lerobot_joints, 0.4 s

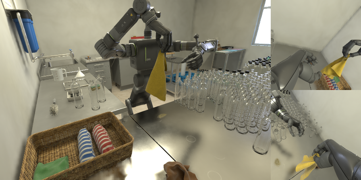R joints 101 43 -58 83 97 -95 7, 491 -199 513, -10 5 -99, 76 65 -5, 0, tips 14 48 120, 23 56 125, 3 56 125, -13 51 122, -27 53 109. L joints 91 45 -90 113 53 -19 119, 483 -29 426, -7 -95 -31, -100 7 0, 31, tips 15 -24 124, 21 -70 125, 4 -70 125, -12 -71 121, -27 -72 110. Torso joints 363. Base. Camera 1111 -641 604, -84 38 -38, 43 90 -4
{"right_j1.pos": 100.6, "right_j2.pos": 42.9, "right_j3.pos": -58.3, "right_j4.pos": 83.1, "right_j5.pos": 96.9, "right_j6.pos": -94.6, "right_j7.pos": 6.6, "right_grip.pos": 0, "right_thumb_x.pos": 14.0, "right_thumb_y.pos": 47.6, "right_thumb_z.pos": 120.2, "right_index_x.pos": 23.2, "right_index_y.pos": 56.2, "right_index_z.pos": 125.2, "right_middle_x.pos": 3.0, "right_middle_y.pos": 56.2, "right_middle_z.pos": 124.8, "right_ring_x.pos": -12.6, "right_ring_y.pos": 51.3, "right_ring_z.pos": 121.8, "right_little_x.pos": -27.2, "right_little_y.pos": 53.3, "right_little_z.pos": 109.2, "left_j1.pos": 91.4, "left_j2.pos": 45.1, "left_j3.pos": -89.6, "left_j4.pos": 112.9, "left_j5.pos": 52.8, "left_j6.pos": -19.4, "left_j7.pos": 118.7, "left_grip.pos": 32, "left_thumb_x.pos": 14.9, "left_thumb_y.pos": -23.9, "left_thumb_z.pos": 124.1, "left_index_x.pos": 21.0, "left_index_y.pos": -69.7, "left_index_z.pos": 125.3, "left_middle_x.pos": 4.1, "left_middle_y.pos": -69.9, "left_middle_z.pos": 125.2, "left_ring_x.pos": -12.5, "left_ring_y.pos": -70.6, "left_ring_z.pos": 121.4, "left_little_x.pos": -27.4, "left_little_y.pos": -72.0, "left_little_z.pos": 109.5, "t1.pos": 362.7, "forward.pos": 0.0, "left.pos": 0.0, "turn_left.pos": 0.0}

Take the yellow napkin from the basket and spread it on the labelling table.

{"right_j1.pos": 100.6, "right_j2.pos": 42.9, "right_j3.pos": -58.3, "right_j4.pos": 83.0, "right_j5.pos": 96.9, "right_j6.pos": -94.6, "right_j7.pos": 6.5, "right_grip.pos": 0, "right_thumb_x.pos": 18.5, "right_thumb_y.pos": 65.9, "right_thumb_z.pos": 110.7, "right_index_x.pos": 20.2, "right_index_y.pos": 40.4, "right_index_z.pos": 118.4, "right_middle_x.pos": 4.0, "right_middle_y.pos": 48.3, "right_middle_z.pos": 121.1, "right_ring_x.pos": -12.6, "right_ring_y.pos": 51.2, "right_ring_z.pos": 121.8, "right_little_x.pos": -28.0, "right_little_y.pos": 53.5, "right_little_z.pos": 109.2, "left_j1.pos": 92.3, "left_j2.pos": 43.4, "left_j3.pos": -91.1, "left_j4.pos": 110.8, "left_j5.pos": 55.0, "left_j6.pos": -16.8, "left_j7.pos": 116.9, "left_grip.pos": 32, "left_thumb_x.pos": 15.0, "left_thumb_y.pos": -23.7, "left_thumb_z.pos": 124.1, "left_index_x.pos": 21.0, "left_index_y.pos": -69.0, "left_index_z.pos": 125.3, "left_middle_x.pos": 4.1, "left_middle_y.pos": -69.8, "left_middle_z.pos": 125.2, "left_ring_x.pos": -12.5, "left_ring_y.pos": -69.6, "left_ring_z.pos": 121.4, "left_little_x.pos": -27.4, "left_little_y.pos": -72.2, "left_little_z.pos": 109.5, "t1.pos": 362.7, "forward.pos": 0.0, "left.pos": 0.0, "turn_left.pos": 0.0}
